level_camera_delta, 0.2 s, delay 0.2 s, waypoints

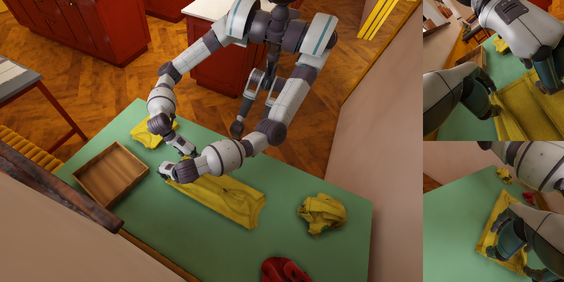R -105 923 546, 1 100 -1, 87 -1 -48, 41, tips 21 27 153, 30 89 155, 6 89 154. L -169 925 426, -1 100 0, 88 0 -48, 41, tips 21 -28 153, 30 -88 154, 6 -89 154. Base. Camera 974, 2 82 58, 100 -2 0

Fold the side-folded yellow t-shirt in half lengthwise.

R500506500500501500500t500500500i500500500m500499500 L499506500499498499501t500499500i500500500m500501500 B500500500
